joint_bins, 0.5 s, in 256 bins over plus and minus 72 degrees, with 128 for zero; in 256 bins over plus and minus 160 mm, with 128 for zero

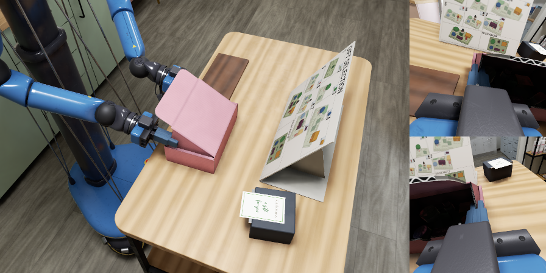R joints -22 -25 92 -117 -22 124, 444 -150 97, 98 3 -21, 3 -100 -1, 2. L joints -47 -19 89 -92 -48 107, 439 72 109, 98 4 -20, 5 -100 2, 3. Torso joints 845. Base. Camera 776 -691 880, -25 58 -77, 93 37 -2

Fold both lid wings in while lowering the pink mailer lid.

128 128 128 128 128 128 12 128 128 128 128 128 128 83 128 128 128 128
